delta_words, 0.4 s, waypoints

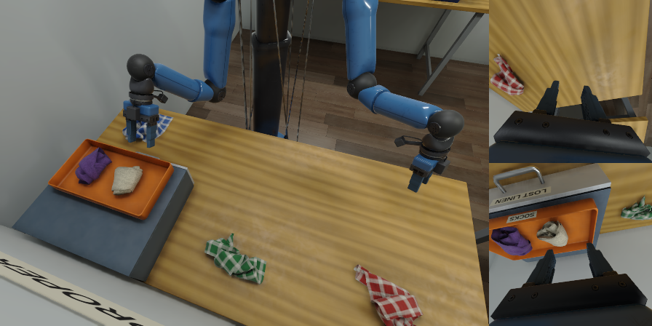R -360 606 481, -20 81 -55, 94 0 -33, 60. L 535 713 362, 11 95 -29, 82 8 57, 44. Base. Camera 885, -3 84 54, 100 4 0

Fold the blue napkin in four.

R right 0 tipaway 0 L right 0 tipaway 0 B509528443
